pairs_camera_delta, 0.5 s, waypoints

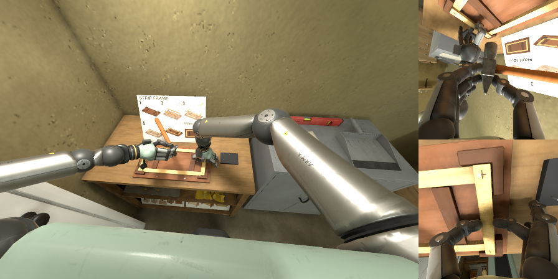R -29 133 828, -1 61 79, 100 7 -4, 16, tips 0 -19 128, 23 79 145, 0 15 130, -23 78 145. L -184 35 662, 71 -10 70, -62 -57 54, 13, tips 0 13 144, 23 -18 145, 0 -18 145, -23 -31 147. Base. Head 5 52. Camera 765, 0 -62 -79

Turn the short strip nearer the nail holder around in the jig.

R: position x=+0 y=+1 z=+1 grip=+2 thumb thumb_x=+0 thumb_y=-2 thumb_z=+0 index index_x=+0 index_y=+1 index_z=+0 middle middle_x=+0 middle_y=+1 middle_z=+0 ring ring_x=+0 ring_y=+0 ring_z=+0 | L: position x=+0 y=+0 z=+0 rotation rx=+0.1 ry=+0.0 rz=+0.0 grip=-13 thumb thumb_x=+0 thumb_y=-19 thumb_z=-9 index index_x=+0 index_y=+14 index_z=-6 middle middle_x=+0 middle_y=+15 middle_z=-5 ring ring_x=+0 ring_y=+0 ring_z=+0 | base forward=+0 left=+0 turn_left=+0.0
